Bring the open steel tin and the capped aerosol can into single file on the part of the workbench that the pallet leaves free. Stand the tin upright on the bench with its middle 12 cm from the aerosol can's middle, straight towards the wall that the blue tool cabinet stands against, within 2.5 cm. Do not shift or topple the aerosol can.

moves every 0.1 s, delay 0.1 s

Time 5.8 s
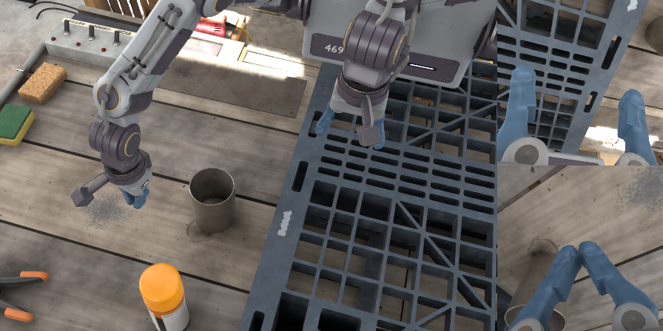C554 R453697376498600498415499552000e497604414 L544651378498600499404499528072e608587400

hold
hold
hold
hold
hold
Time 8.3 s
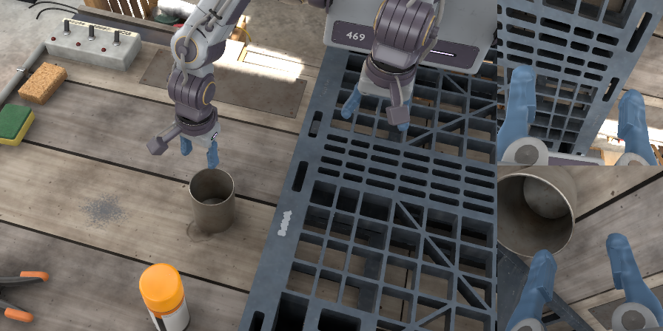C554 R479696397500600500415500552044e511593420 L551653384500600500404500528072e609587400

R497507493
R494515487500500500492
R491528483
R491537485500500500480
R494537490
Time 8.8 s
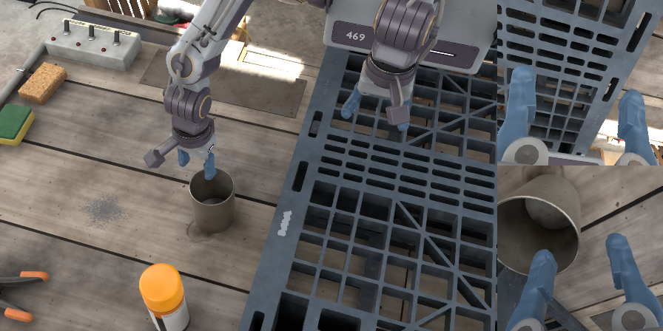C554 R477702393500600500415500552041e508597417 L551653384500600500404500528072e609587400

R497530495
R499517498
R500508500
hold
R500501500500500500476
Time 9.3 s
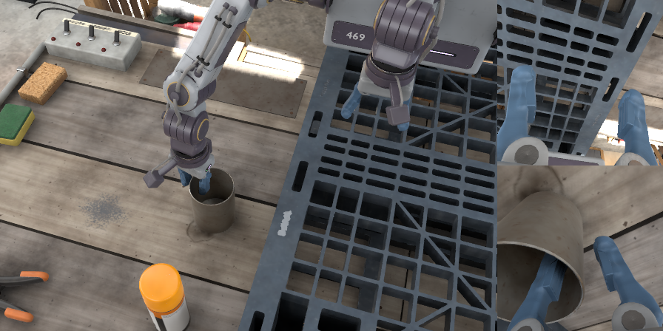C554 R476711391500600500415500552024e504605411 L551653384500600500404500528072e609587400

hold
hold
hold
hold
hold
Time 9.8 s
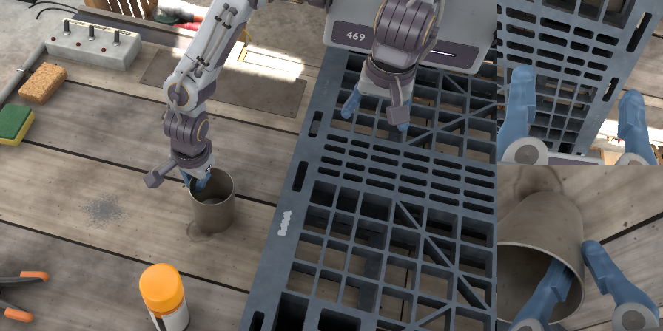C554 R476711391500600500414500552003e504605411 L551653384500600500404500528072e609587400

hold
hold
R500498500
R500490500
R500480500
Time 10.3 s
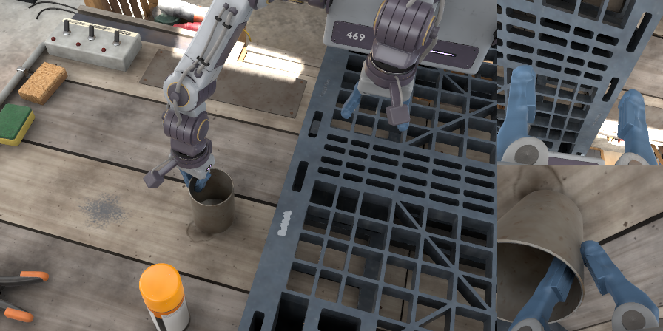C554 R476711391500600500414500552002e504605412 L551653384500600500404500528072e609587400

R500473500
R500472500
R500481500
R500490500
hold
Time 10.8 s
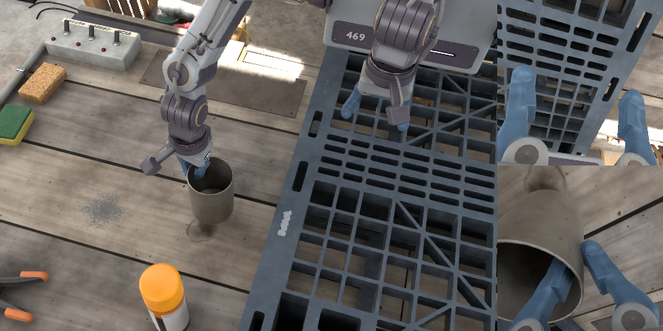C554 R476701391500600500415500552002e507598416 L551653384500600500404500528072e609587400

hold
hold
hold
B507495500
B520486500
B533477501
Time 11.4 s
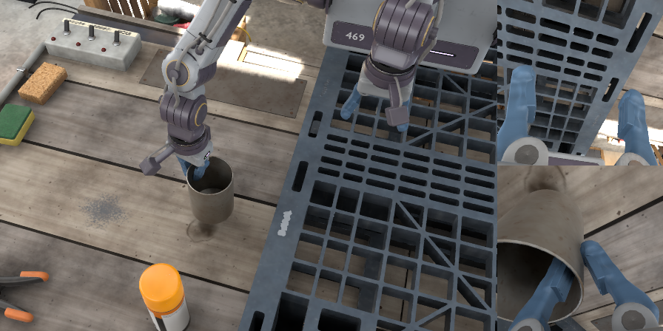C554 R474702389500600500414500552002e504598413 L549653382500600500404500528072e606587398

B542471501
B545468501
B542470501
B535475501
B523484500
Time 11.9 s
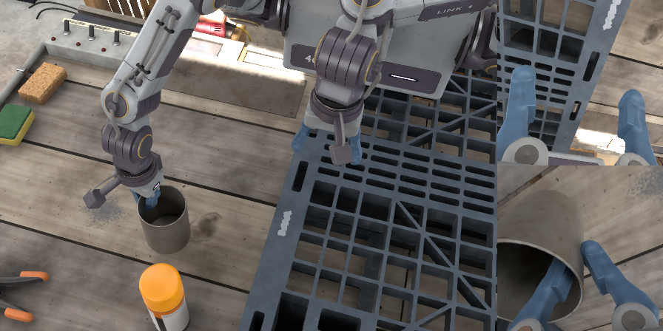C554 R454701373500600500414500552002e487598399 L529653366500600500404500528072e589587384

hold
hold
hold
hold
hold
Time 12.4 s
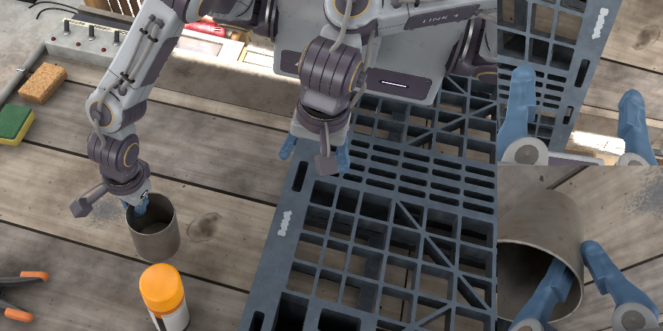C554 R451701370500600500414500552002e481598395 L526653363500600500404500528072e583587380

hold
R499500499
R493500494
R485499486
R474499475
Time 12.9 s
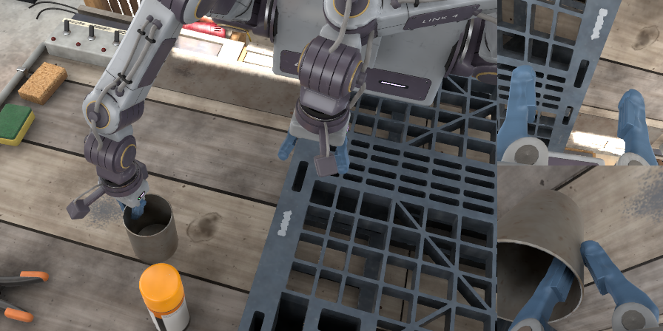C554 R449701368500600500414500552002e480599395 L526653363500600500404500528072e583587380

R465500465
R459500456
R458503452
R466513456
R475523464
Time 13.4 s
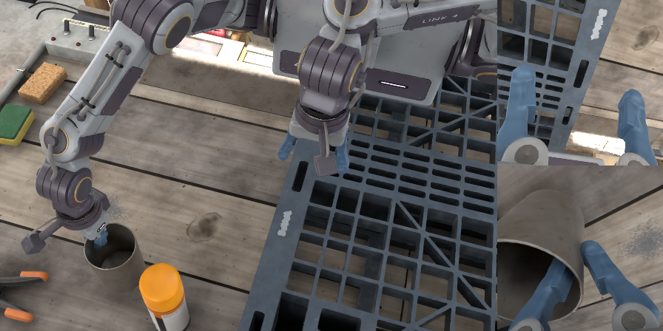C554 R433702351501600501414500551002e468613391 L526653363500600500404500528072e583587380

R486527477
R494524488
R498516496
R500509499
hold
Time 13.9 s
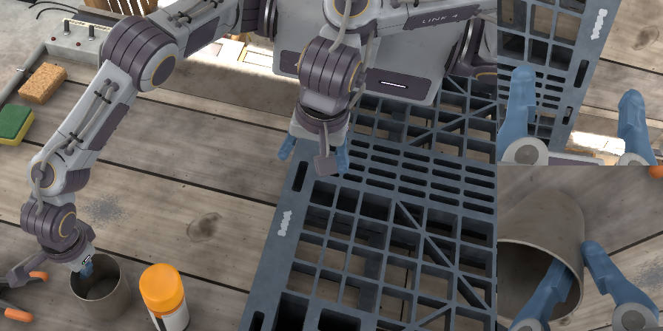C554 R430711345500600500414500552002e464624388 L526653363500600500404500528072e583587380

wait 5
R501501500
hold
hold
hold
R500500500500500500518
hold
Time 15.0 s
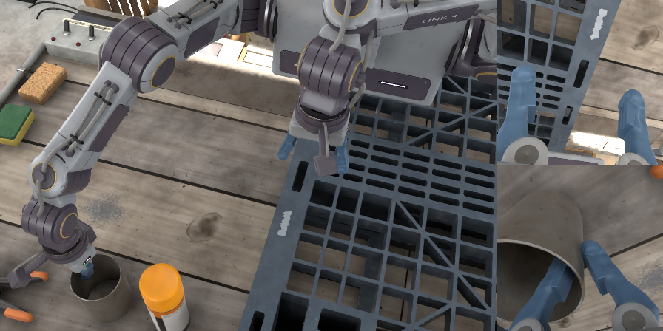C554 R430711345500600500414500552002e464624388 L526653363500600500404500528072e583587380

hold
hold
hold
hold
R500496500500500500506
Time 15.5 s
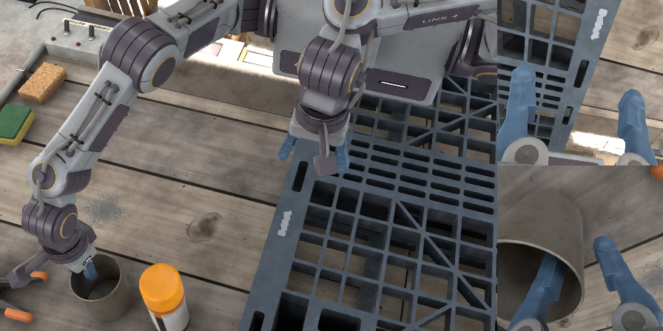C554 R430711345500600500414500552024e464624388 L526653363500600500404500528072e583587380

R500488500
R500475500500500500514
R500461500
R500450505500500500522
R500445513
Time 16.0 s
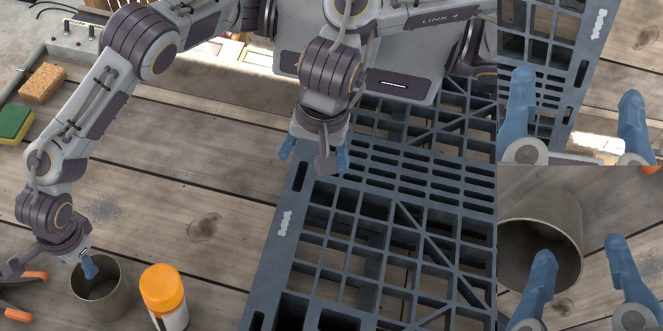C554 R430702345500600500414500552045e465619389 L526653363500600500404500528072e583587380

R499447524501500500520
R499453533
R499463535501500500511
R499473531
R499483522
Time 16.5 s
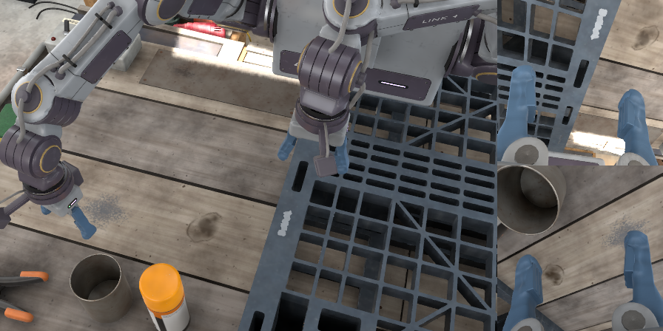C554 R430681357499600499414500552072e471599399 L526653363500600500404500528072e583587380

R500491512
hold
R500499501
hold
hold
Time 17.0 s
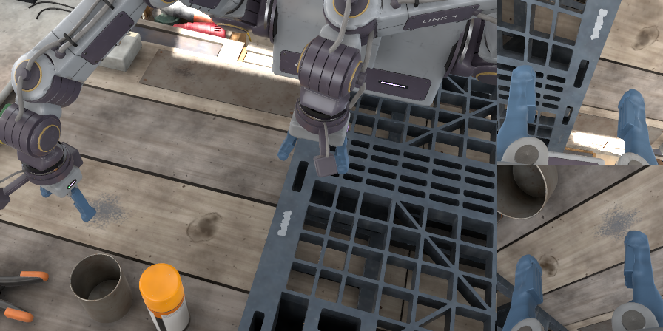C554 R429679360500600500414500552072e471597401 L526653363500600500404500528072e583587380

hold
hold
hold
hold
hold
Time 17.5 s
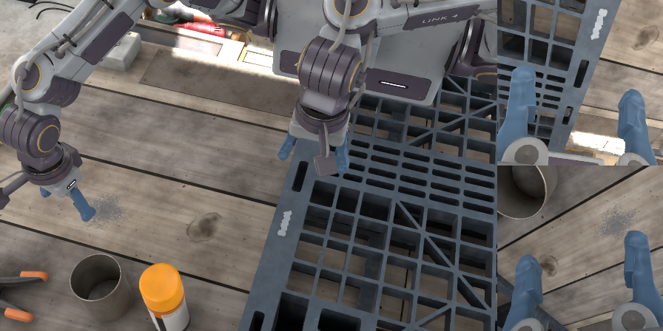C554 R429679360500600500414500552072e471597401 L526653363500600500404500528072e583587380

done
